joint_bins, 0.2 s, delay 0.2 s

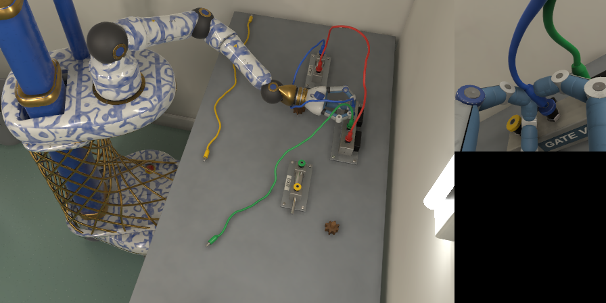R joints -39 107 -76 94 32 -39 -135, 755 -165 78, 93 -36 -2, -17 -41 -90, 5, tips 0 -8 132, 20 1 131, -4 1 132. Torso joints 527. Base. Camera 250 -1044 1174, 8 57 -82, 99 -13 0

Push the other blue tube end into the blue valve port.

128 115 132 135 119 123 124 46 128 128 128 128 128 128 128 128 128 128 128 128 128
